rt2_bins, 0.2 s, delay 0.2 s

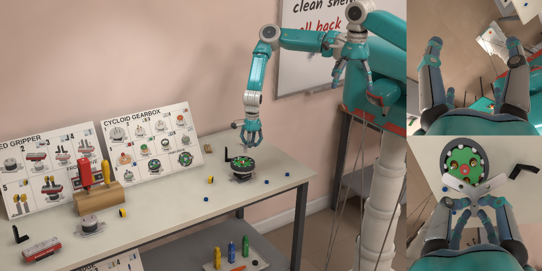R 386 -429 146, -1 0 -100, -79 -61 0, 20, tips 0 -17 122, 17 0 122, 0 17 121, -17 0 122. L 409 93 607, 0 0 -100, 0 -100 0, 126, tips 0 73 123, 73 0 123, 0 -73 123, -73 0 123. Base. Camera 1551 1070 1151, -47 -76 -45, -85 53 -1

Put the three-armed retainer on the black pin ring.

0 131 130 120 128 128 133 245 128 128 128 128 128 128 128 128 128 128 128 128 128 128 128 128 128 128 0 128 128 128 128 128 128 128 128 128 128 128 128 128 128 128
